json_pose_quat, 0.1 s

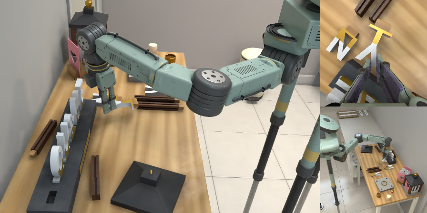R 760 13 863, -14 -11 -98, -60 80 0, 12. Base. Camera 673 947 1489, -7 -83 -55, -100 4 7
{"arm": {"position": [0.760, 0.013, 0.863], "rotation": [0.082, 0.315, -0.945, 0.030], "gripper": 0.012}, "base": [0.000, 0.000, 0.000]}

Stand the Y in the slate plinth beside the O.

{"arm": {"position": [0.761, 0.017, 0.864], "gripper": 0.000}}
